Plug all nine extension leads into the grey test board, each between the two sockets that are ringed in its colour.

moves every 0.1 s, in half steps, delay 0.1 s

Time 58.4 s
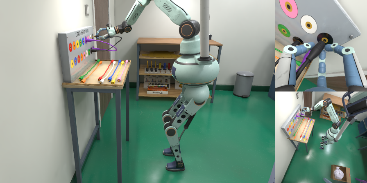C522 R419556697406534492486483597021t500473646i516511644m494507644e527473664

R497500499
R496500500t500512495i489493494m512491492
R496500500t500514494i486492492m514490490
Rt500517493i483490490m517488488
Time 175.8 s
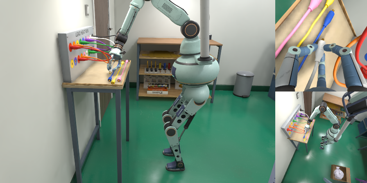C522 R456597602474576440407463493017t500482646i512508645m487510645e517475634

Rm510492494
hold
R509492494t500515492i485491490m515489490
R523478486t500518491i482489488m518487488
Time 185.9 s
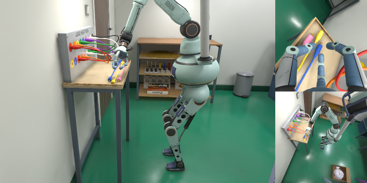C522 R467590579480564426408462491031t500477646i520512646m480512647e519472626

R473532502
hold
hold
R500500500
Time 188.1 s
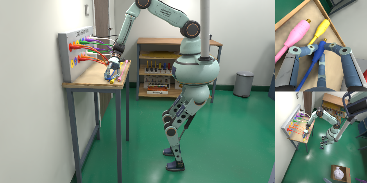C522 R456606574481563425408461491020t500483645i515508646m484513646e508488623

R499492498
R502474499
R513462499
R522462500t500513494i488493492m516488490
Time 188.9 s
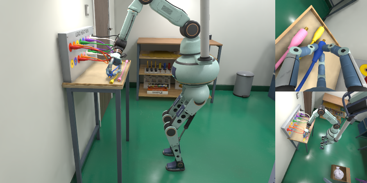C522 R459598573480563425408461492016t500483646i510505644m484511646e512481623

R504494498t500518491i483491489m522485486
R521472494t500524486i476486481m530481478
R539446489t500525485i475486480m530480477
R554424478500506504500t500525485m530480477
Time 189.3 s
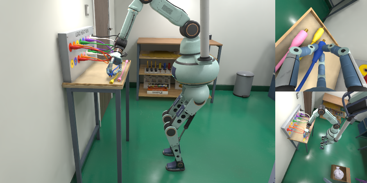C522 R461595573480563425408462492015t500483646i510505644m485511646e514478623

R558414468499514509500
R547424457498526516500
R534442452496536521500
R526458453499542524500
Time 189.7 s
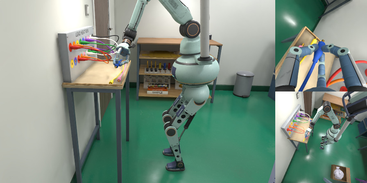C522 R471578566468561427411455502014t500483646i508505643m485511646e529462620

R518472460503544524500
R517484467506544526500
R518492469509544527500
R517500474512546525500
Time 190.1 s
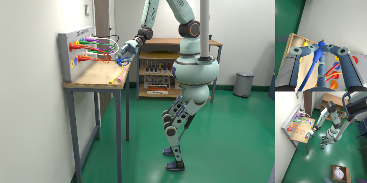C522 R476571557436553444425439527014t500483646i508505643m485511646e540456609

R520506479514546524500
R522514485516546524500
R523522488518546523500
R523530493522544521500
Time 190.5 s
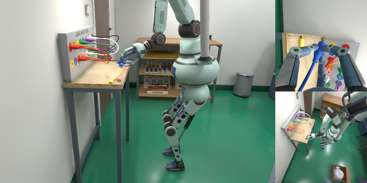C522 R479571553416545469446426540014t500483646i508505643m485511646e543460590

R521536498523544519500
R515544505522544517500
R506554510521544515500
R490554517520540511500
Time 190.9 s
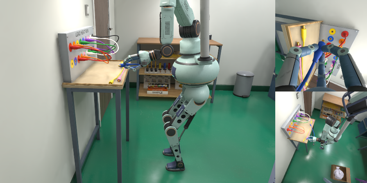C522 R484579554406532509474412539014t500483646i508505643m485511646e546474569

R470548523516532508500
R437532532513524505500t500523487i479488484m528482480
R409514537510518504500t500518491i484491489m522485486
R390496538t500519490i483490488m524484484
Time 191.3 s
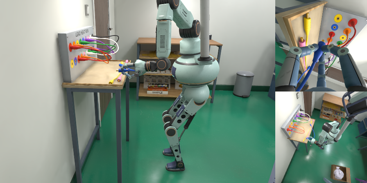C522 R477589560409523536489406532014t500483646i508505643m485511646e540490561

R385486536t500521488i480489485m527482481
R389480534500500500500t500524486i478487482m529481478
R392480533t500525485i476486481m531480477
R407482527
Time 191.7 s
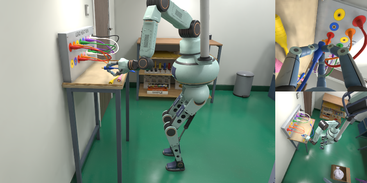C522 R453587568411521541491405529014t500483646i508505643m485511646e528493571

R421482523
R430484520
R438488519
R440488518
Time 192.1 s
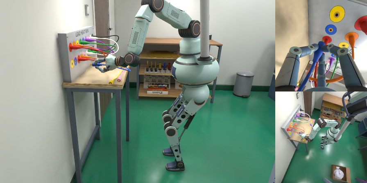C522 R435583574411521541491405529014t500483646i508504643m485511646e521494578

R440488518
R444490516t500523487i479488483m528482480
R454490514t500524486i478487482m529481478
R473494509t500523487i479488483m528482480
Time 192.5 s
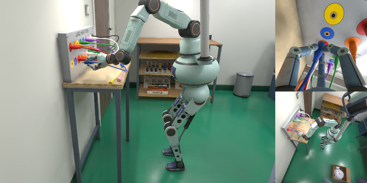C522 R422581578411521540491405530014t500483646i508504643m485511646e517496583

Rt500521489i482489486m525483483
Rt500518491i484491489m522485486
hold
R497498499m522485485
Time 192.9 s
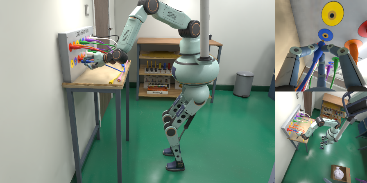C522 R419580579411521540491405530014t500483646i508504643m485511646e516496584

R487498499
R478500498
R478500498
R484500498
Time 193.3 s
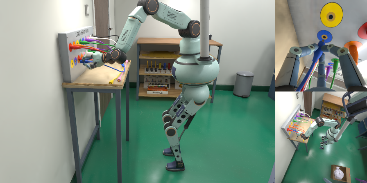C522 R416580579411521540491405530014t500483646i508504643m485511646e515497585

R488500498
R491500499
R491500504
R490500506
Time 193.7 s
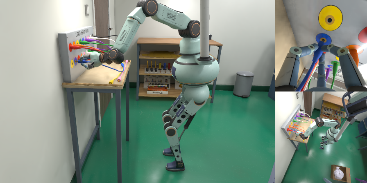C522 R413580578411521540491405530014t500483646i508504643m485511646e514499585

R489500505
R487500501t500520489i483490488m524484484
R486502502t500522487i481489485m527483481
R484502502t500525486i479487483m529481478
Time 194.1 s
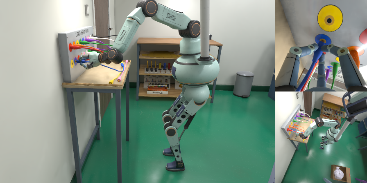C522 R412580579411521540491405529014t500483646i508504643m485510646e514500585

Rt500526484i477487481m531481476
hold
hold
hold
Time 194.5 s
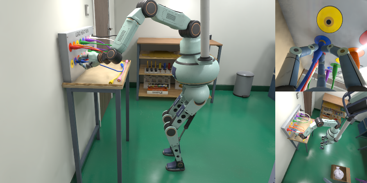C522 R411580579411521540491405530013t500483646i507504643m485510646e514500585

R484502504
R478502505
R474502506
R471504508
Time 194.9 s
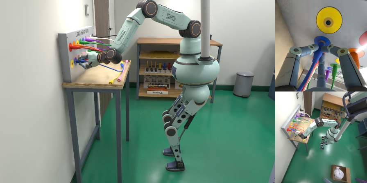C522 R410580579411521540491405529013t500484646i507505643m485510646e513501585

R473504507
R473504509
hold
hold
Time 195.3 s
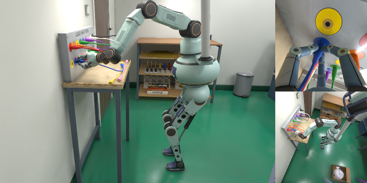C522 R409580579411521540491405529013t500484645i507505642m485511646e513502586

R487502505t500513494i488493493m517489491
R496500502t500499500i499500500m501500500
R496500500t500498500i501501500m498501500
R497498499t500496500i503502500m497502500
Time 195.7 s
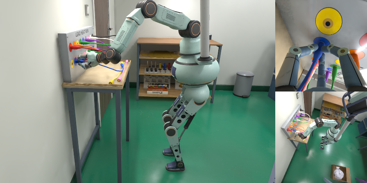C522 R409580579411521540491405529015t500482646i507505643m484511646e513501586

R512482487t500493500i511506502m494502500
R527466472t500492500i514508503m493502500
R538472467i512506503m495501500
R543488467t500498500m498500500
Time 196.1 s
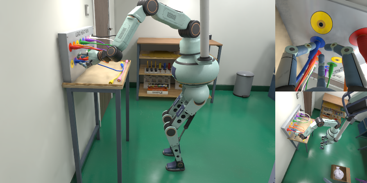C522 R413575574411521540491405530032t500474646i517511645m478514646e515498584

R548504465
R558518461t500500501i502501501
R569528457
R579534450
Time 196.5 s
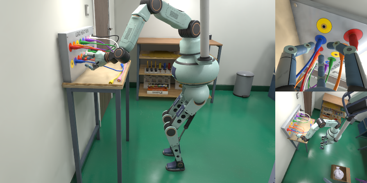C522 R424577567411521540491405530037t500473646i522513646m477514646e520495579

R590538446t500507498i492495497m508495497
R595538446500502500500t500501500i499500500m500499500
R596534461494508500500t500510496i489494495m511493495
R599528479487516501500t500498501i503502502m498501502
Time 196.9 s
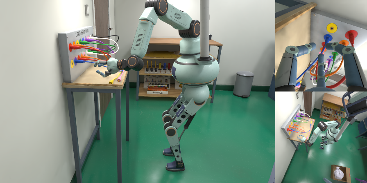C522 R444585555411521540491405530029t500476646i519511645m480511645e527498569

R600516507481526501500
R590506535476534503500
R576500564470540506500m497502501
R563498587468544507500
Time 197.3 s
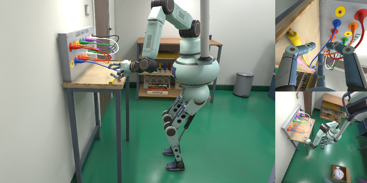C522 R466588559420527554501411546032t500475647i521512647m479512647e535496562

R546498602468546507500
R532498610471546508500
R521498615473546509500
R513498618474544511500
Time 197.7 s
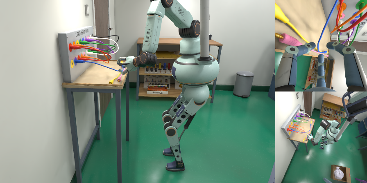C522 R476588581438536570524424561034t500475647i521512647m478512647e534487568

R507500618474542511500
R503504618477542512500
R497508614479540513500
R490512614479540513500
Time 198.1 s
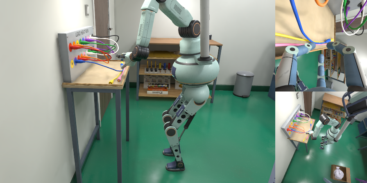C522 R478589607458546579549439562034t500475647i521512647m478512647e528480582

R482518615479540513500
R476524611481538512500
R472526606483534511500
R470524601487528510500
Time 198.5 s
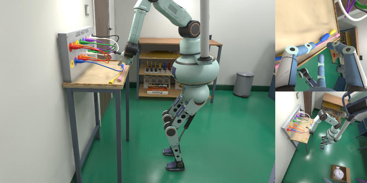C522 R474594632477554581572453552034t500475647i521512647m478512647e520479597

R475514586492518507500
R483506565497506503500
R491500536
hold
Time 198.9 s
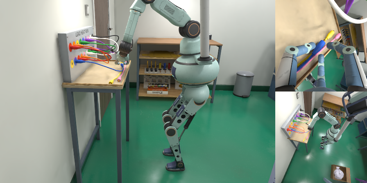C522 R470597649484558580579459545034t500475647i521512647m478512647e515480610

hold
hold
R502510516500498500500
R506518530
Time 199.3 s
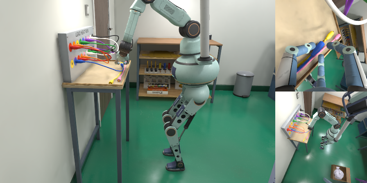C522 R470596650483558580579459546034t500475647i521512647m478512647e514480610

R506524530500498500500
R503524518
R491516506
R482506499
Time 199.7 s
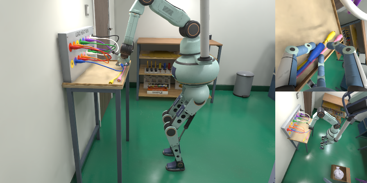C522 R471601655482558580578459547034t500475647i521512647m478512647e512483613

R490500497
R502500499
R504506500
R503512501
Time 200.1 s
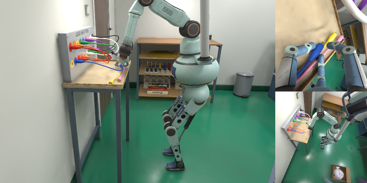C522 R469602655482558580578459547034t500475647i521512647m478513647e511484613

R500512500
R500508500
hold
hold
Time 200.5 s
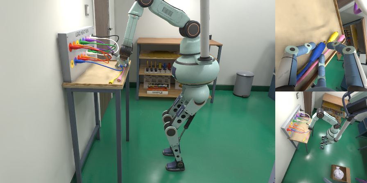C522 R470604655483558580578459547033t500475647i521512647m480514646e511486613

hold
R498504501t500505500i495497500m502496501
hold
R499506503t500505500m503496500
Rt500505500i495497500m504495500
Rt500501500i495497500m504495500
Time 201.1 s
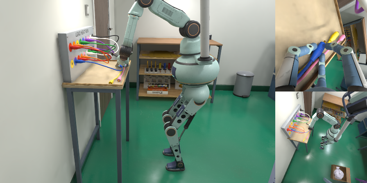C522 R470604655483558580578459547024t500480647i517510647m484513647e510486613

Ri495497500
Rt500499499i495497499m500496499
Ri495497499
Ri495497499
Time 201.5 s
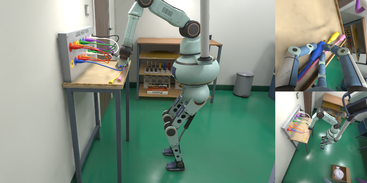C522 R469604655483558580578459547019t500479647i511507647m486512647e510486613

R500502500t500504499i497498498m503495498
Rt500510497i490494494m510491495
Rt500515494i484491489m517487490
Rt500516493i482490488m518486489
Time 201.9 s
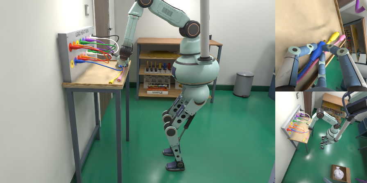C522 R469604655482558580578459547016t500480647i510506646m487511646e510486613

R500500500m518486489
R500486500
R500470500
R500462500t500513494i487492492m515488491
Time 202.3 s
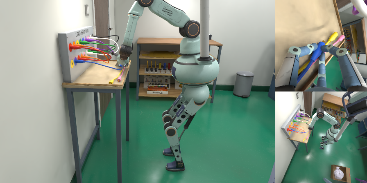C522 R469602655482558580578459547013t500481647i507504645m488510646e511485613

R500466500t500511495i490494494m512490493
R500482500
R500494500
hold
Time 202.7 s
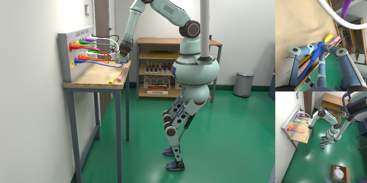C522 R469597655482558580578459547014t500481647i507504645m488510646e514480614

hold
R512500476t500516492i484491489m518486488
R522498452t500519491i481489486m521484485
R527490450503496501500t500519490i480489485m522484484
R527476461507490501500
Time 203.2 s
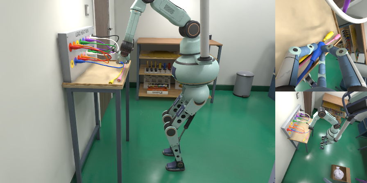C522 R472597650482558580578459547013t500481647i507504645m488510646e515479610

R527448472514480503500
R527420481519470505500
R516402487518462508500t500520490i479488484m523483483
R503396490515456509500t500522488i477486481m526482480
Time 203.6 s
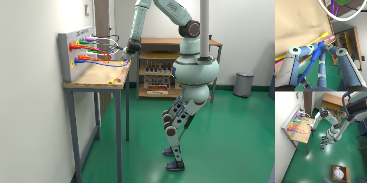C522 R477585643468549581572456555013t500481646i507504645m488510646e523472606

R484398492509454511500t500525486i474485478m528480477
R467400488503454512500t500526485i473484476m529479476
R449414486500454511500
R433428484497452510500
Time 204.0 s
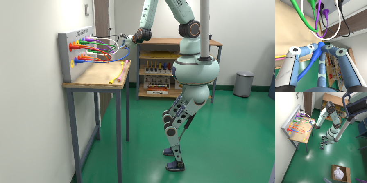C522 R473562640439541568553457573012t500481646i506504645m488510646e539455612

R416446480494452507500
R405462478491452506500
R395478480491450504500
R389492482490450502500
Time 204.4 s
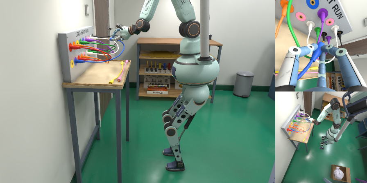C522 R455550635417538540526463589012t500481646i507504645m489510646e547449621

R386510486491452499500
R388522490493458499500
R403522494495470498500
R424514499497482497500
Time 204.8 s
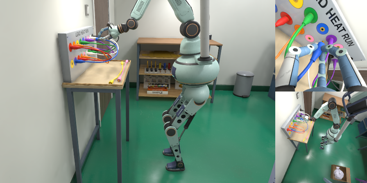C522 R431550631409540508494468595012t500481646i507504645m489510646e538454627

R457506500497490499500
R486504502
Rt500523487i475486479m526481479
Rt500518490i481489485m520484485
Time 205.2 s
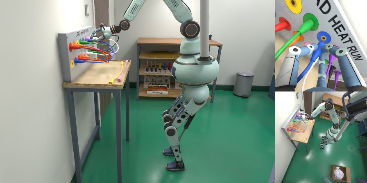C522 R421552631409541499486470594012t500481646i507504645m489510646e532458630

R497502499
R487502499
R478502500500498500500
R480502499
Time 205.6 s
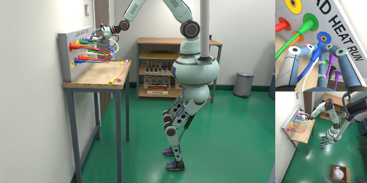C522 R420552630409541499486470594012t500481646i507504645m488510646e532459629

R487502499500498500500
R489502500
R492502501
R490502502
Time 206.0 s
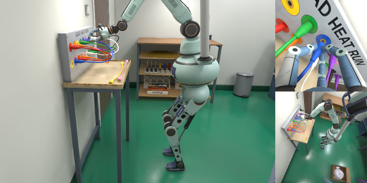C522 R416553630409541498485470594012t500481646i507504645m488510646e530461630

R490504502
R490504502
R485502500t500522489i478488483m523483483
R480502499t500524487i476487480m526481479
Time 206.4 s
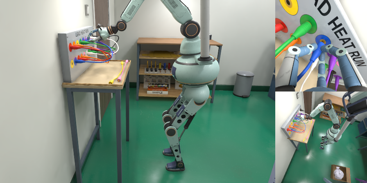C522 R415553631409541498484470594012t500480646i506503644m488509646e529462630

R478502500t500527485i474486478m529480476
R478502500i474485478m530481476
hold
R478504500
